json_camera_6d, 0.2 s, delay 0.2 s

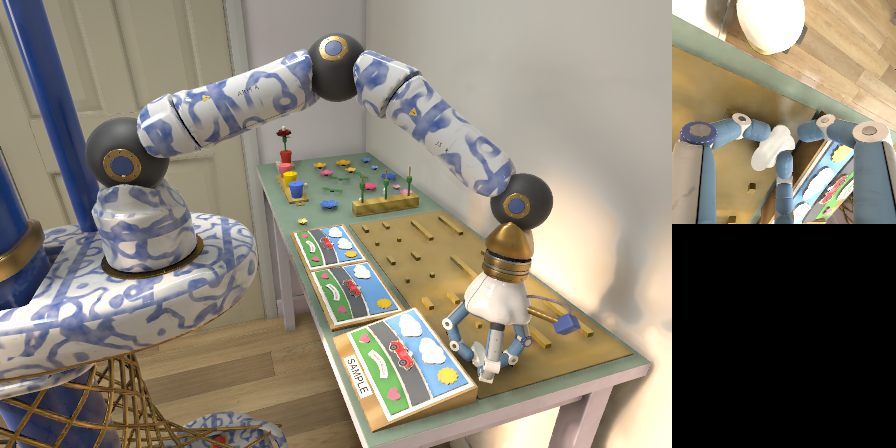R 214 211 600, -10 96 28, -96 -3 -27, 31, tips 0 -24 132, 20 12 131, -19 12 131. Base. Camera 470, -3 -90 -44
{"arm": {"position": [0.214, 0.211, 0.600], "rotation": [0.246, 0.295, -0.924, -0.964, -0.028, -0.265], "gripper": 0.031, "thumb": [0.000, -0.024, 0.132], "index": [0.020, 0.012, 0.131], "middle": [-0.019, 0.012, 0.131]}, "base": [0.000, 0.000, 0.000]}

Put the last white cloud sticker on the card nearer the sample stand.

{"arm": {"position": [0.214, 0.209, 0.600], "rotation": [0.246, 0.295, -0.924, -0.964, -0.028, -0.265], "gripper": 0.028, "thumb": [0.000, -0.022, 0.132], "index": [0.019, 0.011, 0.131], "middle": [-0.017, 0.010, 0.131]}, "base": [0.000, 0.000, 0.000]}
